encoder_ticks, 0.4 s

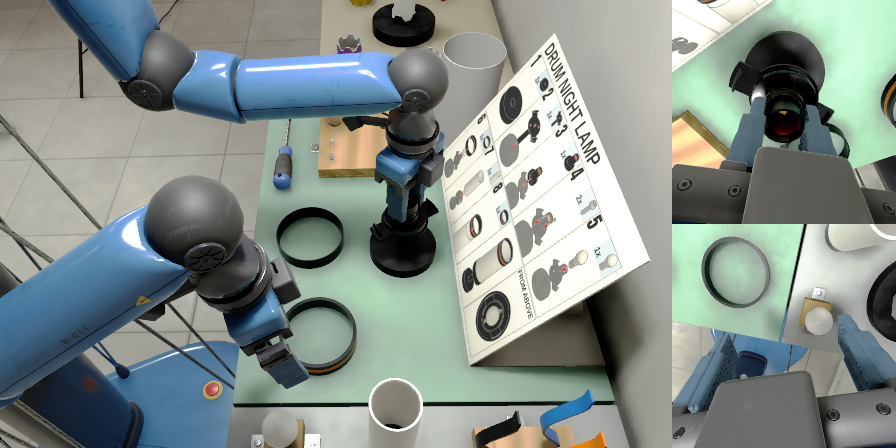R joints -29 -6 119 0 -103 0, 383 -49 1003, 15 9 -98, 48 -87 0, 94. L joints 1 13 83 0 -96 -35, 514 225 923, 0 0 -100, -56 -83 0, 33. Torso joints 832. Base. Camera 509 -318 1554, -12 61 -78, 99 13 -5
1722,1982,3404,2051,873,2046,94,2062,2191,2996,2046,955,1645,33,832,0,0,2048

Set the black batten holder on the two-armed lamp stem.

1722,1982,3404,2051,873,2046,94,2061,2190,2995,2046,957,1645,55,832,0,0,2048
